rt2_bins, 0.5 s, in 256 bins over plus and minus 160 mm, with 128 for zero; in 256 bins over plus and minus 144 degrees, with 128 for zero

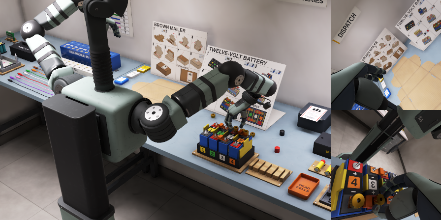R 495 -247 129, 0 1 -100, -73 68 0, 25, tips 13 21 104, 20 59 106, 5 59 105, -8 34 56. L 434 359 401, 0 0 -100, -100 0 0, 81, tips 13 10 103, 18 -89 104, 3 -89 105, -11 -90 102. Base. Camera -822 -1018 1087, 66 57 -50, 63 -78 -6

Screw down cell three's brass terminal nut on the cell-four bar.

0 129 129 127 128 128 179 175 128 128 128 128 128 128 128 128 128 128 128 128 128 128 128 128 128 128 0 128 128 128 128 128 128 128 128 128 128 128 128 128 128 128
